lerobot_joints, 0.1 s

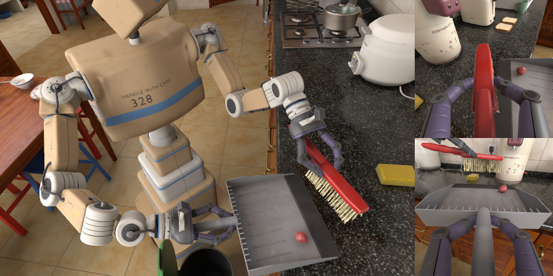R joints 59 25 -41 67 -49 10 133, 601 -77 962, 44 86 -27, 89 -45 0, 15, tips 0 -17 145, 0 15 146. L joints 54 -9 4 84 -19 -79 96, 675 176 1048, 82 -21 -53, -25 -97 0, 29, tips 0 23 145, 0 -23 146. Torso joints 443. Camera 852 -250 1557, -63 36 -69, 57 81 -10
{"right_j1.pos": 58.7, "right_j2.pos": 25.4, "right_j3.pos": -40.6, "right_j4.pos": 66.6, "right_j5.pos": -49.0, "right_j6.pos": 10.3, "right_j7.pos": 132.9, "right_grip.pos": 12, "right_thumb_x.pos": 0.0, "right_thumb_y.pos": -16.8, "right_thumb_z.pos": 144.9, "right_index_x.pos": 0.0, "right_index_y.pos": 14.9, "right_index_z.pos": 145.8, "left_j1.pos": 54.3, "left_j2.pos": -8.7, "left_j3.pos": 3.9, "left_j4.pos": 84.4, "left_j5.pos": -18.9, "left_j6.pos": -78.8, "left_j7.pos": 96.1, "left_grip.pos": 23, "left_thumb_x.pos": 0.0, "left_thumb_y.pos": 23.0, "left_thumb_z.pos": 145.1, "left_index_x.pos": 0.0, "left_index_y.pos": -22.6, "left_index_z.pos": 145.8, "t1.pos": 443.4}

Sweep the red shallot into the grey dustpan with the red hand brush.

{"right_j1.pos": 53.3, "right_j2.pos": 30.6, "right_j3.pos": -36.9, "right_j4.pos": 76.2, "right_j5.pos": -49.8, "right_j6.pos": 9.6, "right_j7.pos": 135.5, "right_grip.pos": 1, "right_thumb_x.pos": 0.0, "right_thumb_y.pos": 10.0, "right_thumb_z.pos": 130.6, "right_index_x.pos": 0.0, "right_index_y.pos": -23.7, "right_index_z.pos": 121.3, "left_j1.pos": 49.2, "left_j2.pos": -7.9, "left_j3.pos": 5.4, "left_j4.pos": 94.8, "left_j5.pos": -18.7, "left_j6.pos": -83.7, "left_j7.pos": 96.5, "left_grip.pos": 11, "left_thumb_x.pos": 0.0, "left_thumb_y.pos": -5.5, "left_thumb_z.pos": 132.3, "left_index_x.pos": 0.0, "left_index_y.pos": 18.5, "left_index_z.pos": 123.7, "t1.pos": 443.5}
